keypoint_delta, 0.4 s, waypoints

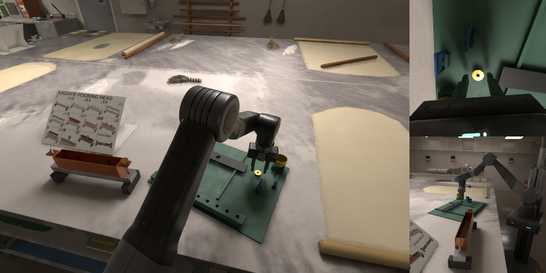R 229 632 596, 0 100 0, -96 0 28, 40. Base. Camera 677, 0 61 79, 100 0 0

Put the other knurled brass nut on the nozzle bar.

R500520501499500499499500499 B500500500
